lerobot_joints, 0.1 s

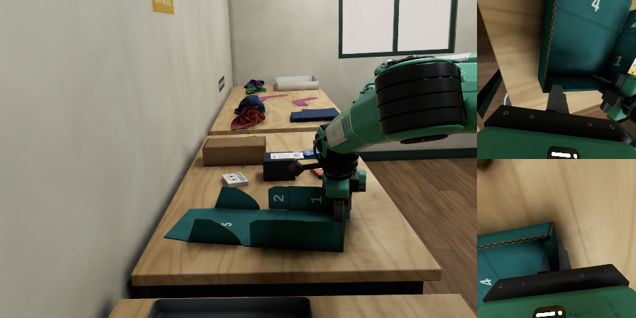R joints 83 25 -106 98 81 -72 160, 546 -64 819, 0 0 -100, -100 -9 0, 9. L joints 95 40 -113 109 95 -50 69, 537 106 891, 2 -36 -93, 8 -93 36, 0. Torso joints 631. Base. Camera 403 1151 1316, 33 -91 -26, -94 -32 -5
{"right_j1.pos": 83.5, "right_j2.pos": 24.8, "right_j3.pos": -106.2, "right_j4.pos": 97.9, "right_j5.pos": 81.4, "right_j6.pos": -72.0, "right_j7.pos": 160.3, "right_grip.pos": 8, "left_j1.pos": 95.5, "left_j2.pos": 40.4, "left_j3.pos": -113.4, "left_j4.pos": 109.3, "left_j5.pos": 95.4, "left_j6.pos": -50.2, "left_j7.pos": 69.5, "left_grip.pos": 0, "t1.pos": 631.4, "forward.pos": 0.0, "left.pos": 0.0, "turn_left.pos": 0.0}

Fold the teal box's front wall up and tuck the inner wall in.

{"right_j1.pos": 83.3, "right_j2.pos": 24.7, "right_j3.pos": -106.3, "right_j4.pos": 97.6, "right_j5.pos": 81.3, "right_j6.pos": -71.8, "right_j7.pos": 160.1, "right_grip.pos": 7, "left_j1.pos": 94.3, "left_j2.pos": 39.7, "left_j3.pos": -114.1, "left_j4.pos": 108.4, "left_j5.pos": 94.5, "left_j6.pos": -49.5, "left_j7.pos": 69.5, "left_grip.pos": 3, "t1.pos": 630.1, "forward.pos": 0.1, "left.pos": -0.1, "turn_left.pos": 0.0}
